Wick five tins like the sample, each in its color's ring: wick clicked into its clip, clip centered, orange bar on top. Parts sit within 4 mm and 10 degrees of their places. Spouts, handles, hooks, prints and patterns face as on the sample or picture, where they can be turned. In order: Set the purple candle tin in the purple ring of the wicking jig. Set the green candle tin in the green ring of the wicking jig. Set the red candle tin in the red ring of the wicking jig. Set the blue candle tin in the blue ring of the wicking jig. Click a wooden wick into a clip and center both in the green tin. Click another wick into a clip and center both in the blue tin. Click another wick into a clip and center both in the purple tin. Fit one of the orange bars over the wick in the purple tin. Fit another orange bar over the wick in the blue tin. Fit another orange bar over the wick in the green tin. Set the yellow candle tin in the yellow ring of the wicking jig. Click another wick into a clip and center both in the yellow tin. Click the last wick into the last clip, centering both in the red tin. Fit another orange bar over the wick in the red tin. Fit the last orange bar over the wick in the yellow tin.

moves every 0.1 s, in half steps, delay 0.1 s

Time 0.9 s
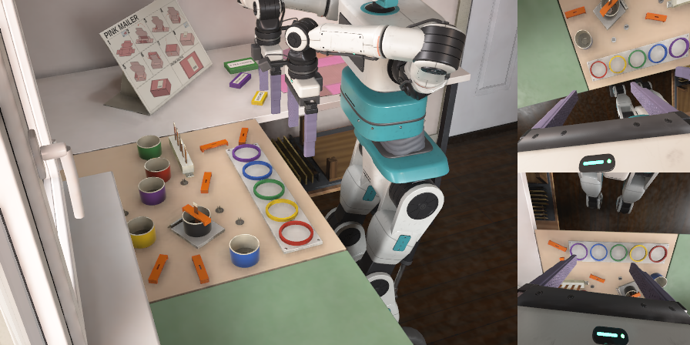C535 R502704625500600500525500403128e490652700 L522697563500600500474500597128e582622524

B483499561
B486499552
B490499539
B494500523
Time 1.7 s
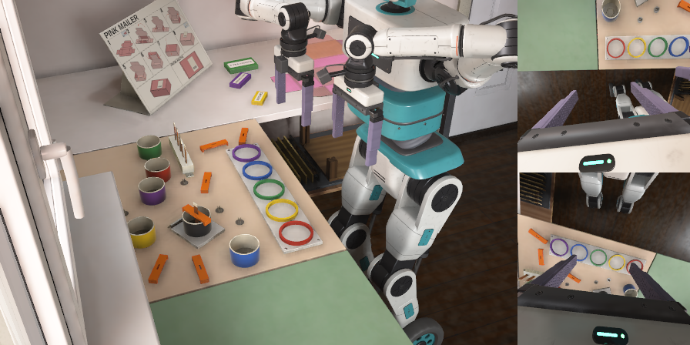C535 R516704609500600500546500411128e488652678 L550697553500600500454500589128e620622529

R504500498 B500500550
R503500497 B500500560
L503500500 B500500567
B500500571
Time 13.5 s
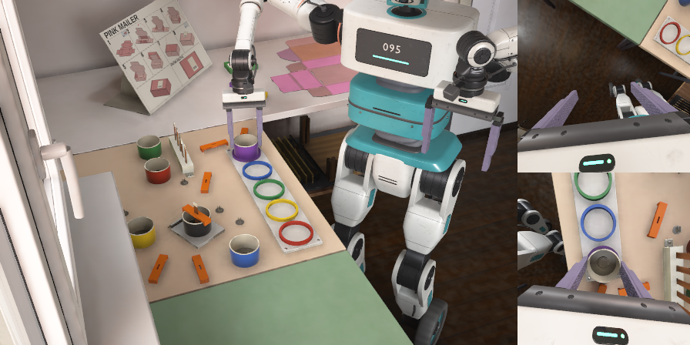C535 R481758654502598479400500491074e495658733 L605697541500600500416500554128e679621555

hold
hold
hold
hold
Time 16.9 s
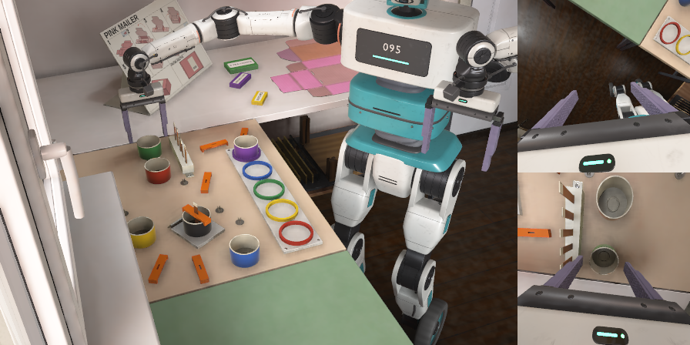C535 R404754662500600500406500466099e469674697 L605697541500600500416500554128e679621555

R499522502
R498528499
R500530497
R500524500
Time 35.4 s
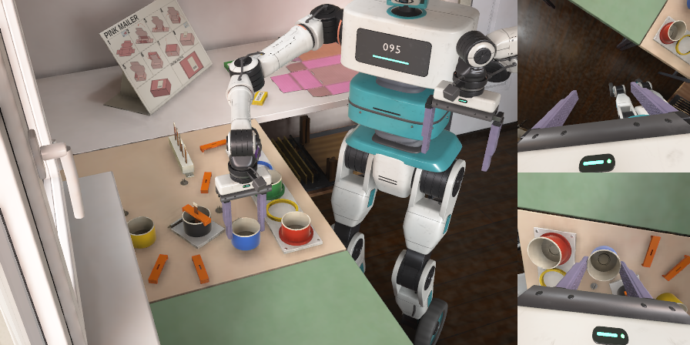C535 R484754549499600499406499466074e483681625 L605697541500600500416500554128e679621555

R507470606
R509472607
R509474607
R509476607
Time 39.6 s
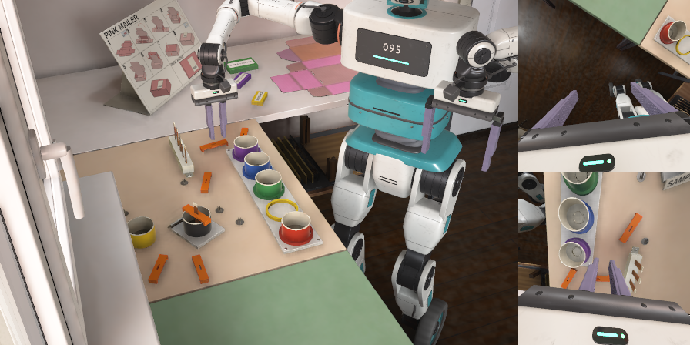C535 R458744647501600500406500466019e480665719 L606697541500600500416500554128e679622555

R401488552
R405492551
R412500546
R435512534
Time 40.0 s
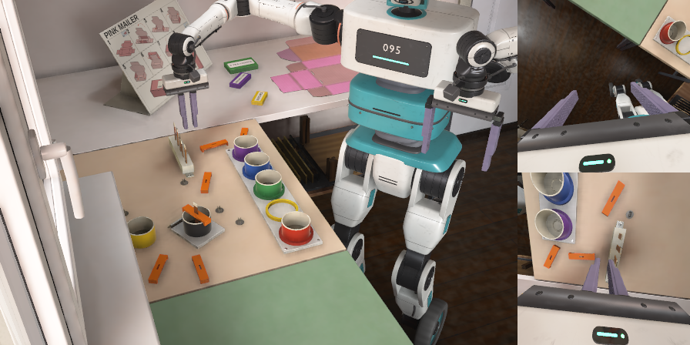C535 R436741659501600500406500466019e480665719 L606697541500600500416500554128e679622555

R459520520
R482516509
R496508502
R500504500
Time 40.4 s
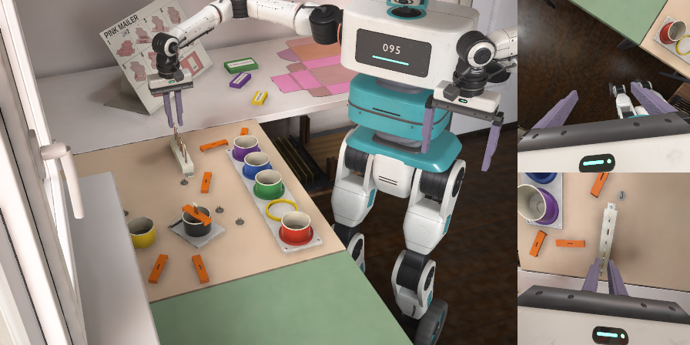C535 R426744664500600500406500466019e478666717 L605697541500600500416500554128e679622555

hold
hold
hold
R500512500
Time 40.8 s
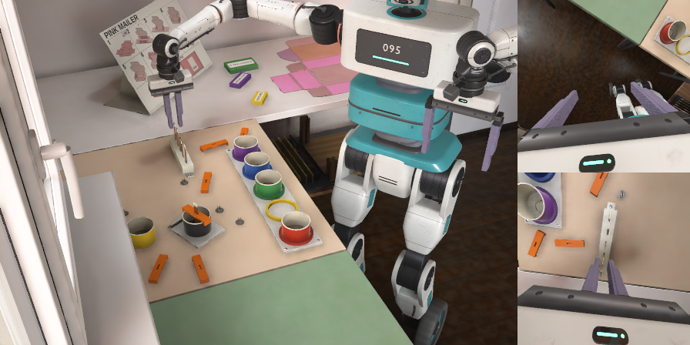C535 R426745664500600500406500466019e478666717 L605697541500600500416500554128e679622555

R501522498
R501530498
R498530499
R498524499
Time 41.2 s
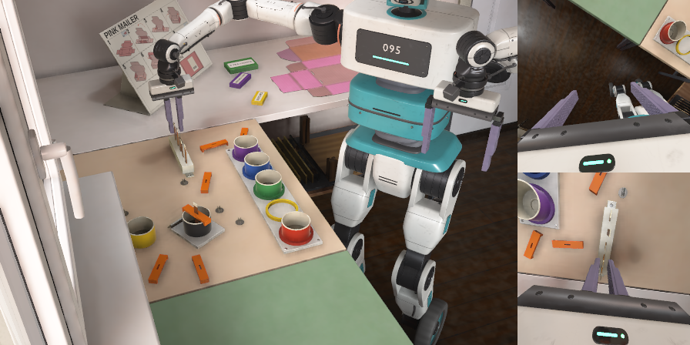C535 R426750664500600500406500466019e478666716 L605697541500600500416500554128e679622555

R500516500
R500508500
hold
hold
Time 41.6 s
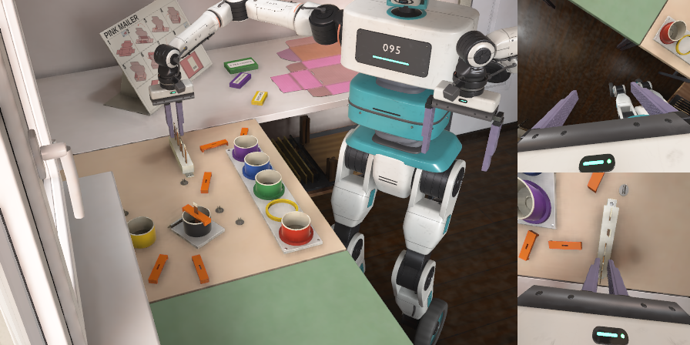C535 R426753664500600500406500466019e478666715 L606697541500600500416500554128e679622555

R500500500500500500481
hold
hold
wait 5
R500490500
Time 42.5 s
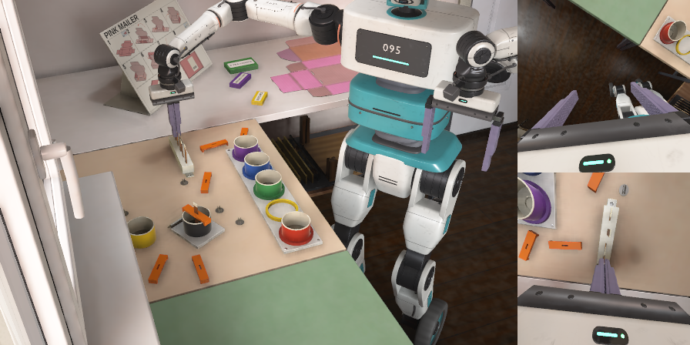C535 R426753664500600500406500466001e478666715 L606697541500600500416500554128e679622555

R500480500
R500472500
R500464500
R504440498500502500500
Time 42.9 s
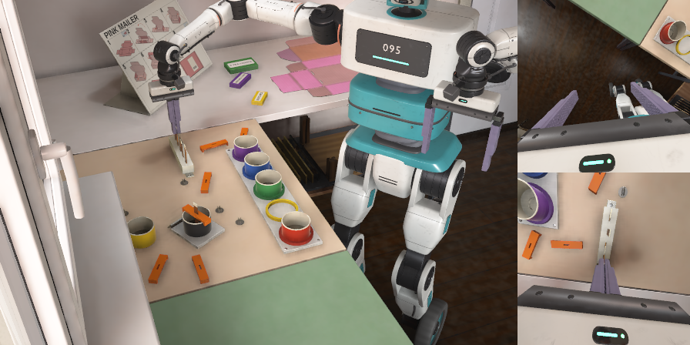C535 R426749664500600500406500466001e478666716 L606697541500600500416500554128e679622555

R511418493500504500500
R522406487500506500500
R534406479501506498500
R548416468501506498500
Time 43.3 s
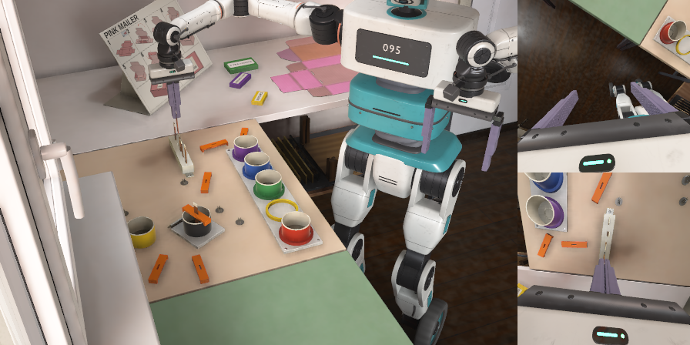C535 R429733662499600500405499469001e480664718 L606697541500600500416500554128e679622555

R562430458498506499500
R572450446498506499500
R576468436501506498500
R576484428501504498500
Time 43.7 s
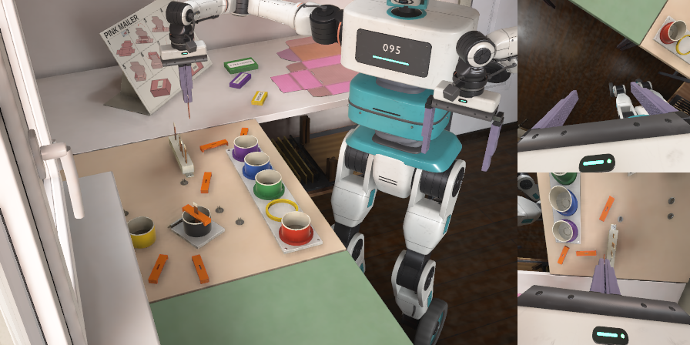C535 R441717653499600499404499473001e479664717 L606697541500600500416500554128e679622555

R575498424500504497500
R570508420498506499500e472510450
R564516418498506499500e469508440
R560522414498506499500e467510430
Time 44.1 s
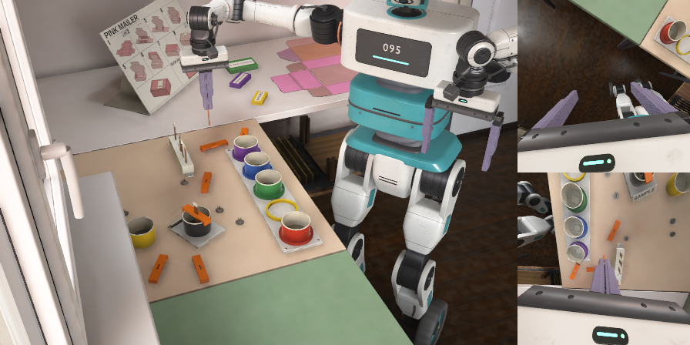C535 R458715637499600500403499477001e473667708 L605697541500600500416500554128e679621555

R555526410500506500500e469514422
R548526407500506500500e473512414
R540526406498506499500e481514405
R535526403498506499500e486520405
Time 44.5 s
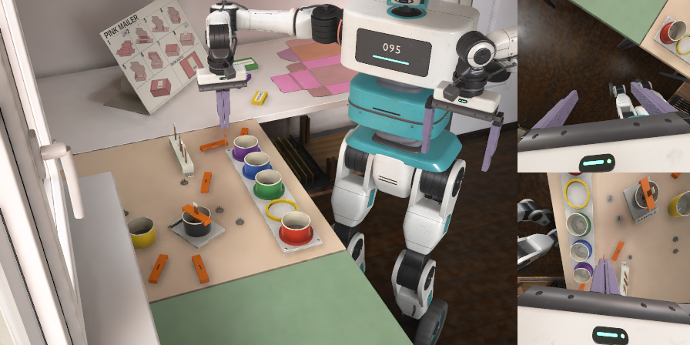C535 R470721617499600501402499481001e467669690 L606697541500600500416500554128e679622555

R530528402498506499500e493518403
R524530400500506500500e500516401
R517532399499506502500
R512544405497506500500
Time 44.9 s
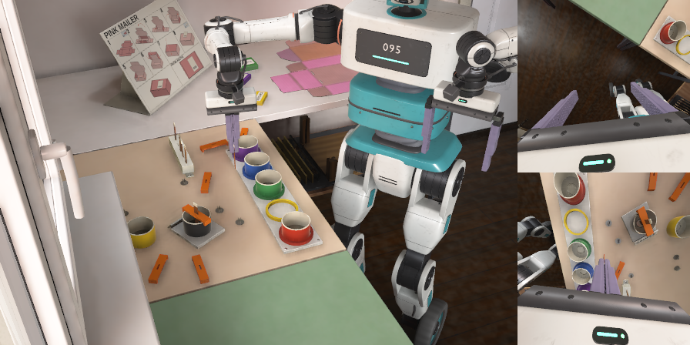C535 R477728593500600501401500486001e466674663 L606697541500600500416500554128e679622555

R507556414497506500500
R503570432497504500500
R502578452499504502500
R499568473499504502500
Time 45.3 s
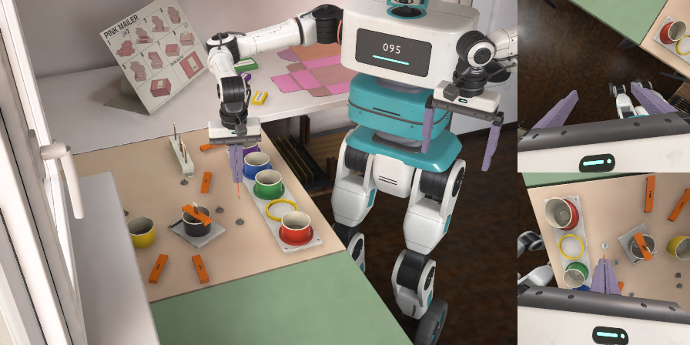C535 R479739577500600501400500490001e469678651 L606697541500600500416500554128e679622555

R499548489
R498526499
R497510500
R497502500
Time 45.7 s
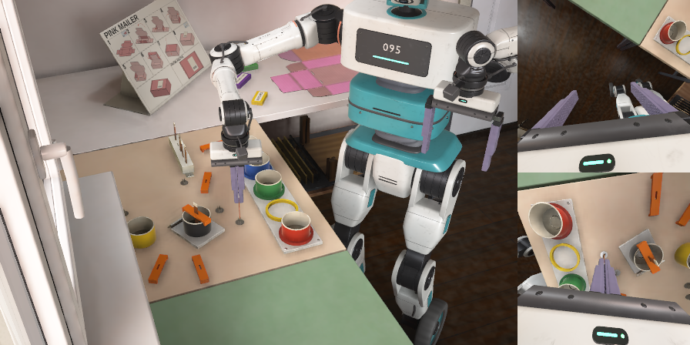C535 R479750573500600501400500492001e471683648 L605697541500600500416500554128e679622555

hold
hold
R502506501
R502510501
R502514501
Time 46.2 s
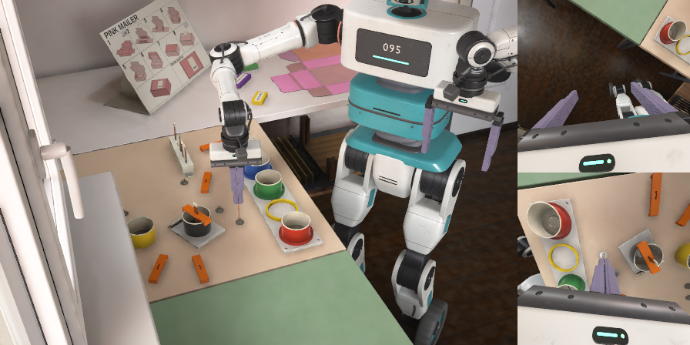C535 R478750573500600500400500492001e471683648 L606697541500600500416500554128e679622555

R500518500
R500518500
R500516500
R500520500
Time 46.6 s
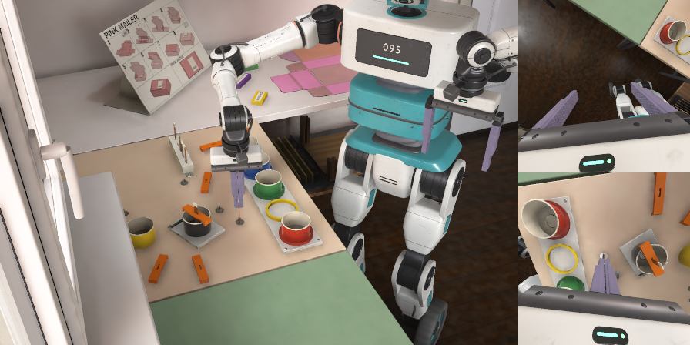C535 R479754574500600500400500492001e471684648 L606697541500600500416500554128e679622555

R500526500
R500526500
hold
hold
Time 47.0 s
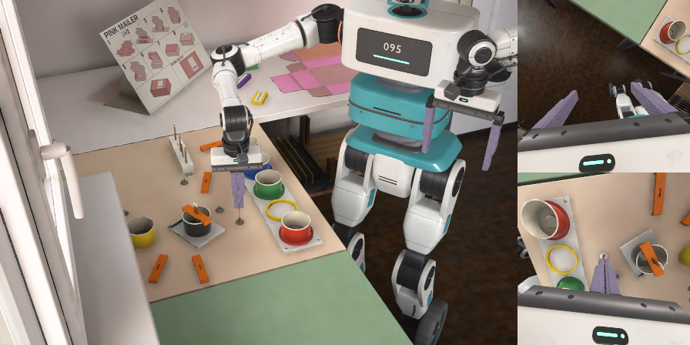C535 R479754573499600500400499492001e471685648 L606697541499600500416500554128e679621555

R499512502
R502496504498504499500
R508472515498526499500
R517446530500548500500
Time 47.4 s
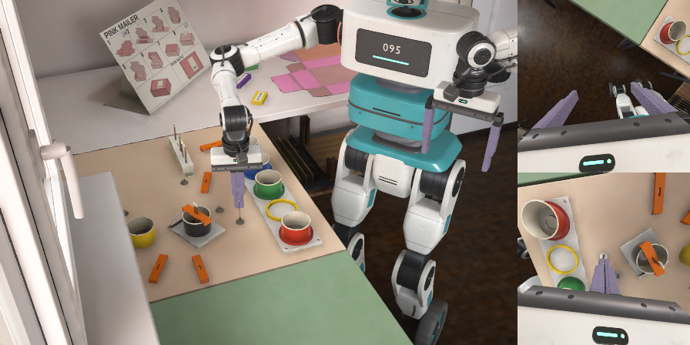C535 R479753574500600500400500496001e471684648 L605698540500600500416500554128e679622555

R528442545500560500500
R534450555500564500500
R536456562501566498500
R539460565501566498500
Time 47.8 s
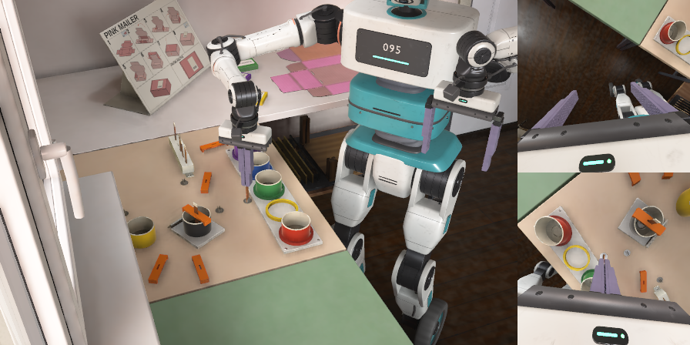C535 R485741584499600499408500540001e468681656 L605697541500600500416500554128e679622555

R541466566501566498500
R543472567501566498500e494484542
R541484566501564498500
R536498559501560498500
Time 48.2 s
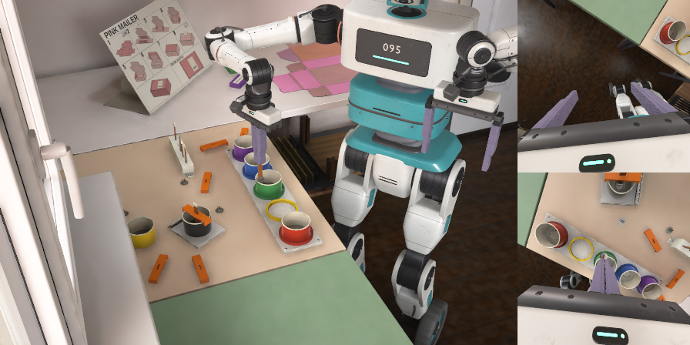C535 R494734599499600499439500579001e466679667 L605697541500600500416500554128e679622555

R526514540501546498500
R513522519501530498500
R505518507501516498500
R502510501
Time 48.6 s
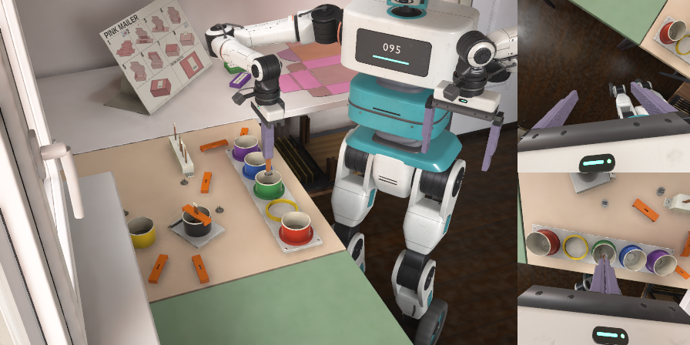C535 R499737606500600499465500594001e466679673 L605697541500600500416500554128e679622555

hold
hold
hold
R499512502
R497528503
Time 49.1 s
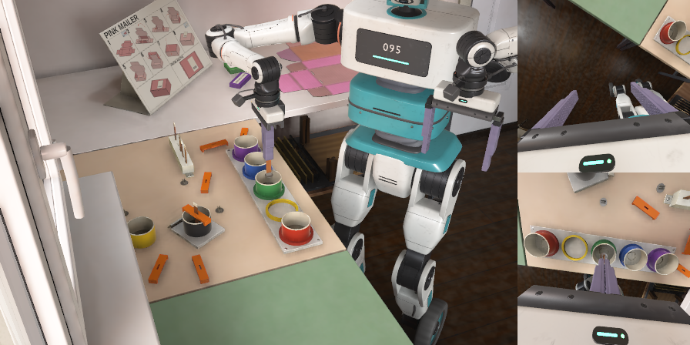C535 R499738606500600500466500594001e466679673 L605697541500600500416500554128e679622555

R499542502
R500550500
R500544500
R500530500
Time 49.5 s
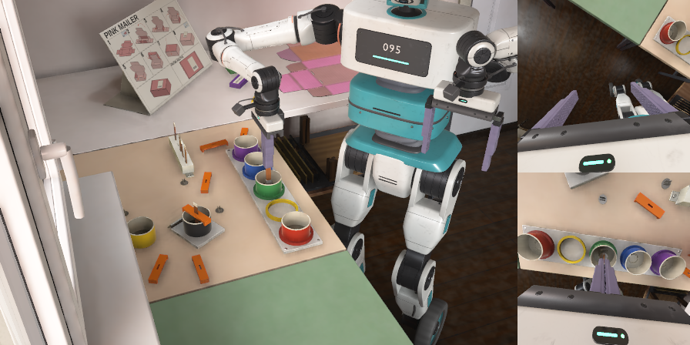C535 R499746607500600500466500594001e466682674 L605697541500600500416500554128e679622555

R500518500500500500500
R500508500500500500515
hold
hold
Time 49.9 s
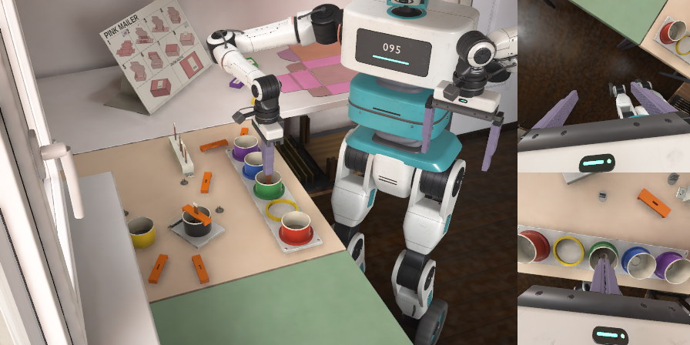C535 R499751607500600500466500594001e467684675 L606697541500600500416500554128e679622555

hold
hold
hold
R500490500
R500480500
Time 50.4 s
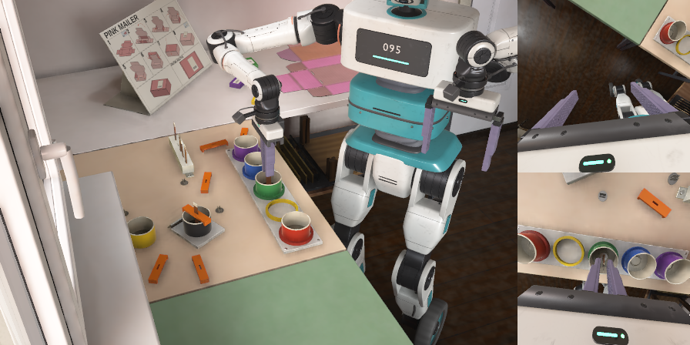C535 R499751607500600500466500594016e467684675 L606697541500600500416500554128e679622555

R498472499
R496466502500496500500
R473462514500478500500
R448462527500456500503
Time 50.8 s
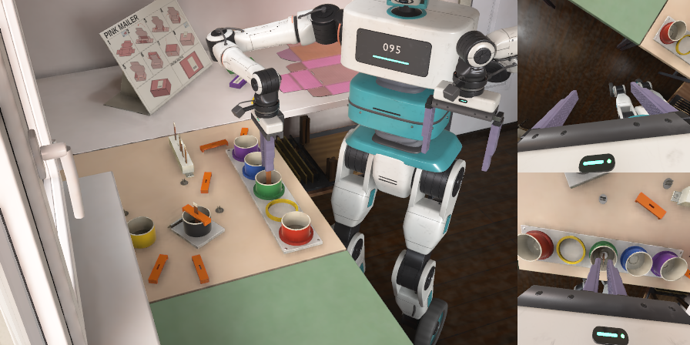C535 R498745607500600500465500594016e466682675 L606697541500600500416500554128e679622555

R425474539500442500500
R409490546500436500500
R403500549502432501500
R402504551502432501500
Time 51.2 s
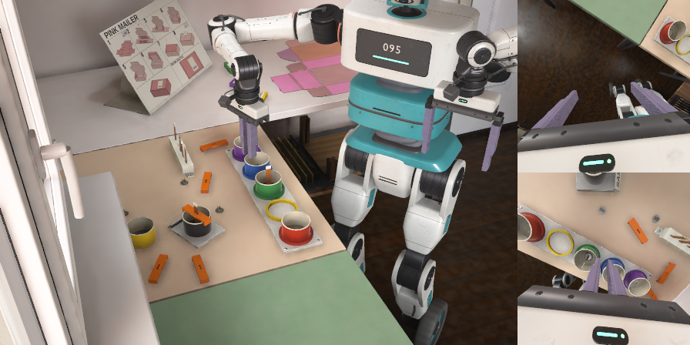C535 R483739614500600500431501573016e467676688 L606697541500600500416500554128e679622555

R403506549500432500500
R403508549500430500500
R402508551502430501500
R402508551500432503500
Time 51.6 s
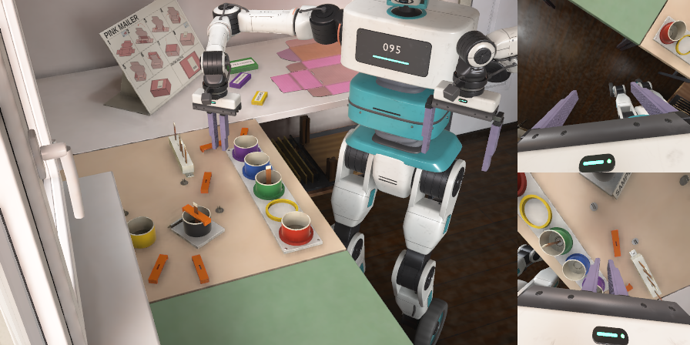C535 R461740625501600500404501529019e470672700 L606697541500600500416500554128e679622555

R405508548499434502500
R413508544500438500500
R435512534502450501500
R459516520500466503500
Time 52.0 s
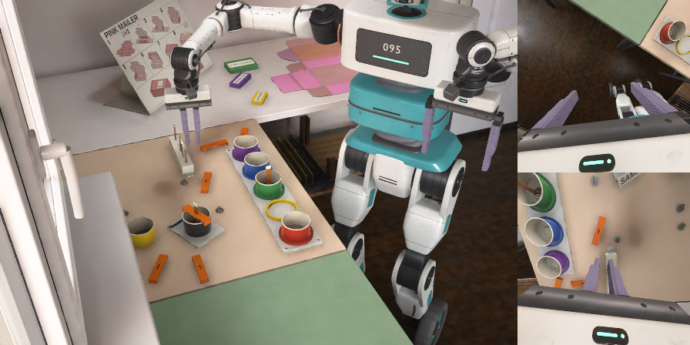C535 R441742636501600500402501481019e472671704 L606697541500600500416500554128e679622555

R482512509500482503500
R495506503
hold
hold
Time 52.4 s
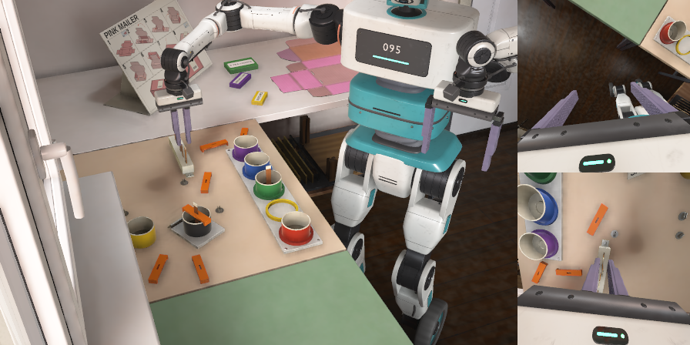C535 R435745639500600500406500465019e472671704 L606697541500600500416500554128e679622555

hold
R501510498
R501522498
R500530500
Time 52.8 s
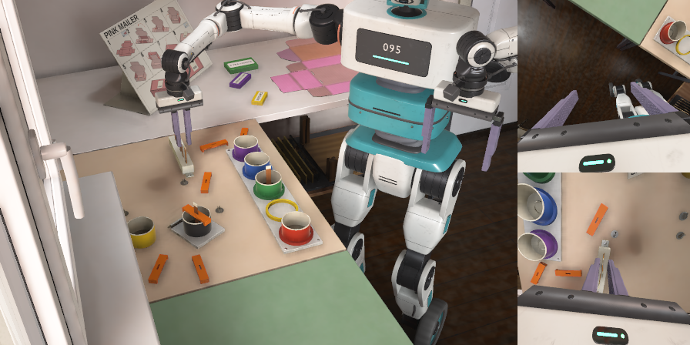C535 R435746639500600500406500466019e472671704 L606697541500600500416500554128e679622555

R500532500
R498524499
R500516500
hold
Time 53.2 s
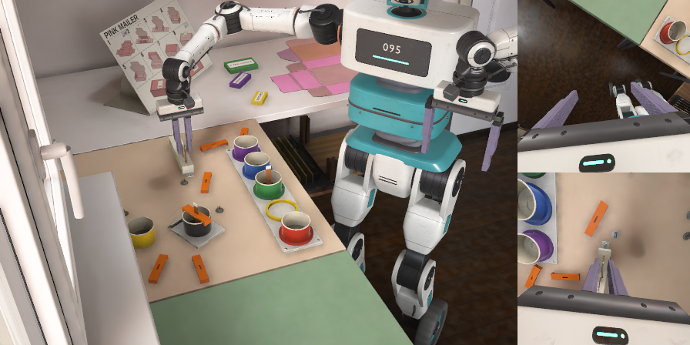C535 R435752639500600500406500466019e471672703 L605697541500600500416500554128e679622555

hold
R500500500
R500500500500500500481
hold
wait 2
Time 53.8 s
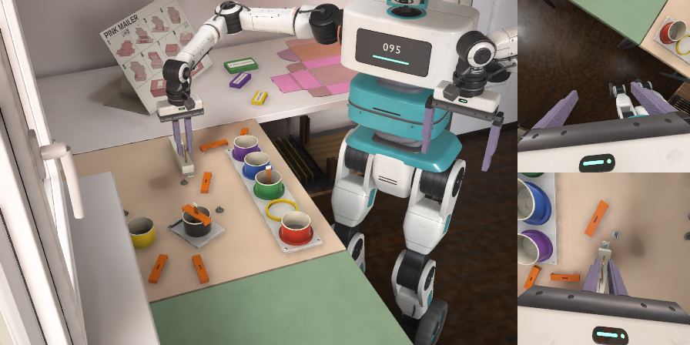C535 R435753639500600500406500466011e471673703 L605697541500600500416500554128e679622555

hold
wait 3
R500492500
R500482500
R500472500
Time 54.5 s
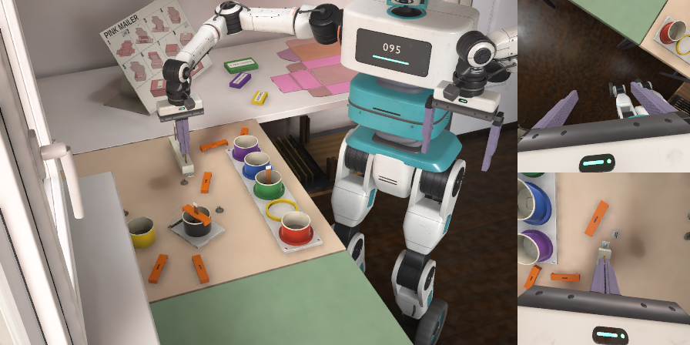C535 R435752639500600500406500466001e471672704 L605697541500600500416500554128e679622555

R502468494
R516470469
R533478439e486504467
R544492420500502500500
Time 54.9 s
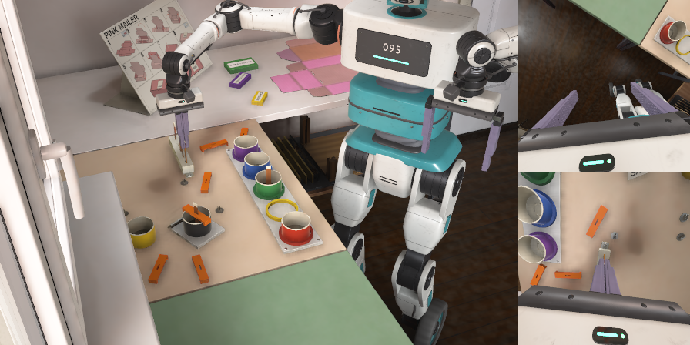C535 R437746636500600500406500466001e471672703 L605697541500600500416500554128e679622555

R549502411
R550508406
R552506405
R552506405500502500500
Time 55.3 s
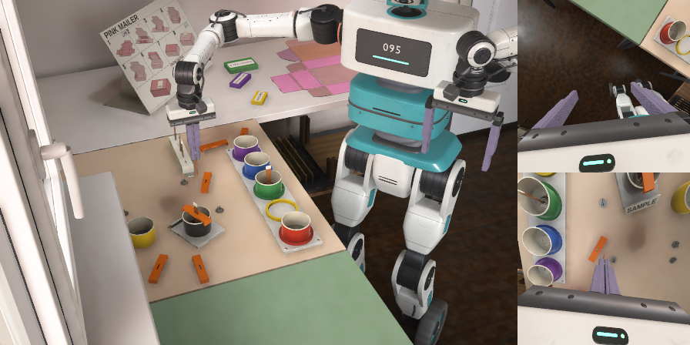C535 R447745617500600500406500466001e467676689 L605697541500600500416500554128e679622555

R553508406
R549510411
R546510418
R535512438
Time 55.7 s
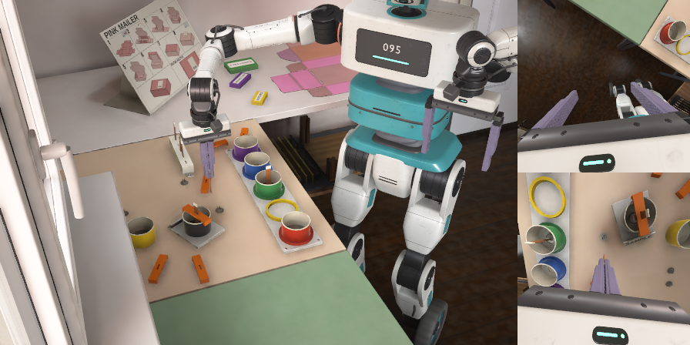C535 R459747597500600501405500467001e466680671 L605697541500600500416500554128e679622555

R522514458
R508512481
R501508496
hold
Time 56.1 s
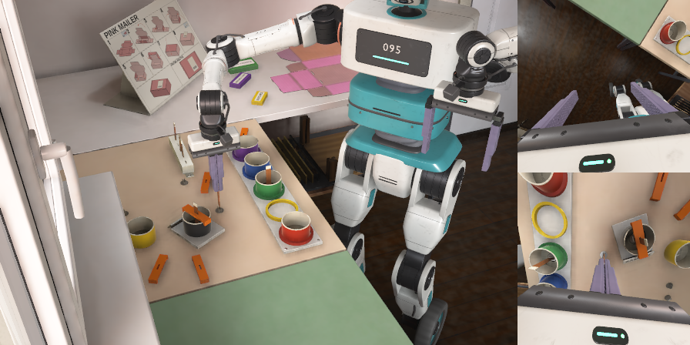C535 R464750587500600501405500467001e467683661 L605697541500600500416500554128e679622555

hold
R500500500500502500500
hold
hold
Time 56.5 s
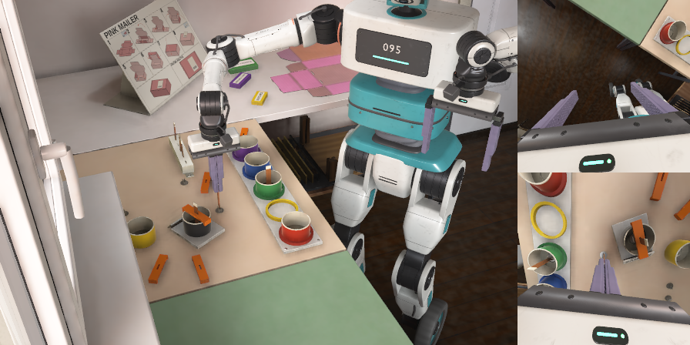C535 R464750587500600500405500468001e467683662 L606697541500600500416500554128e679622555

R500504500
R502510501
R502514501
R500516500
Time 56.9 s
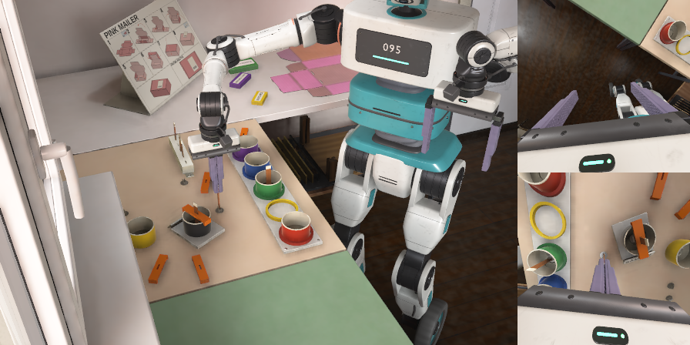C535 R464751587500600500405500468001e467683662 L606697541500600500416500554128e679622555

R500518500
R500518500
R500520500
R500526500
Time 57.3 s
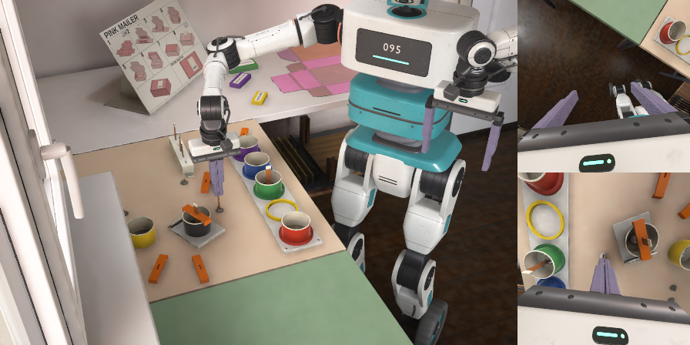C535 R464754587500600500405500468001e468684662 L606697541500600500416500554128e679622555

R500526500
hold
hold
R502512501
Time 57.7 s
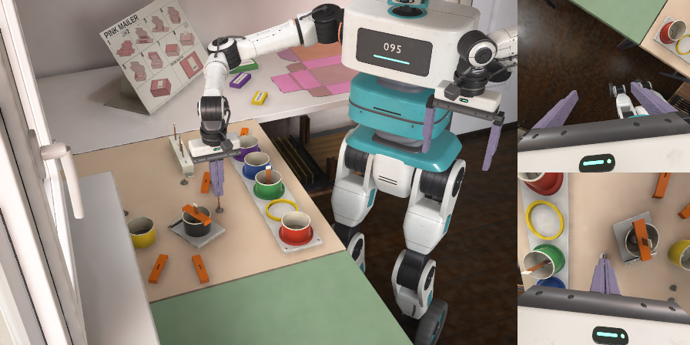C535 R464754587499600500405500468001e468684661 L606697541499600500416500554128e679622555

R502496504498504499500
R512476520498524499500
R523456541500546500500
R533454554500560500500
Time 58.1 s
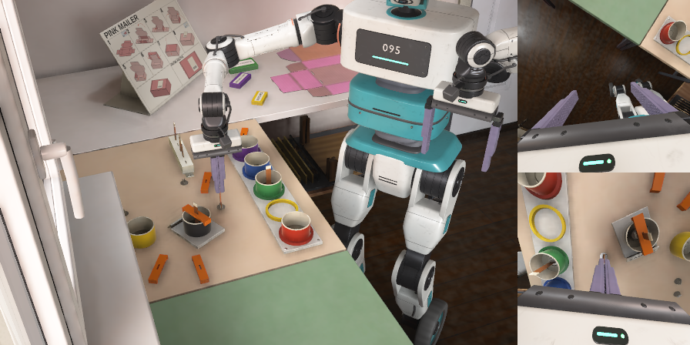C535 R466751590500600500402500480001e467684663 L605697540500600500416500554128e679622555

R538462564500564500500e494478563
R540466568500566500500e497478563
R540464568501566498500e500478562
R541466569501566498500
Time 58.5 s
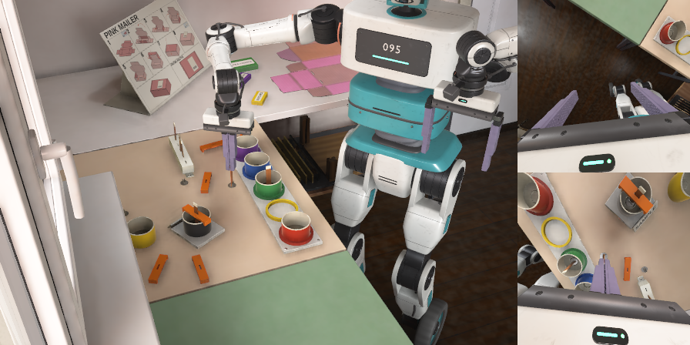C535 R474742603499600500404499528001e466679677 L605697541500600500416500554128e679621555

R541468569501566498500
R543472570501568498500
R541476569501566498500
R540486568501564498500
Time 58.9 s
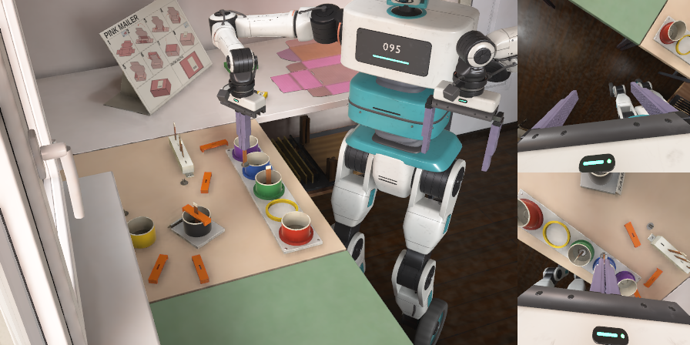C535 R483735619499600500430500571001e467675690 L605697541500600500416500554128e679621555

R536500562501560498500
R526514543501546498500
R513520522501530498500
R505516507501516498500
